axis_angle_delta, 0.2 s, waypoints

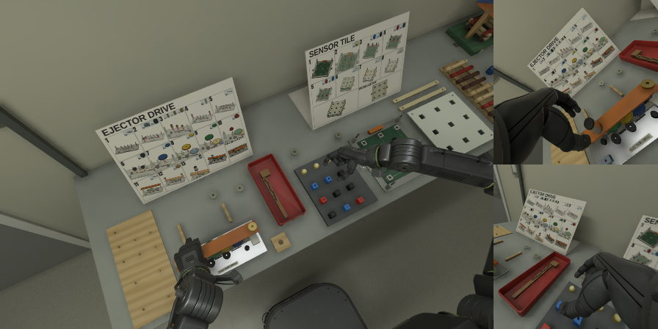R 529 -159 163, -8 49 -87, 99 17 0, 32, tips 13 9 105, 12 70 105, 5 36 62, -8 34 56, -18 33 50. L 468 288 192, 0 0 -100, -100 0 0, 39, tips 13 -13 104, 20 -65 105, 6 -65 105, -8 -34 55, -18 -33 50. Base. Camera 345 216 940, 37 -18 -91, -44 -90 0

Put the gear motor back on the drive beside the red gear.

done
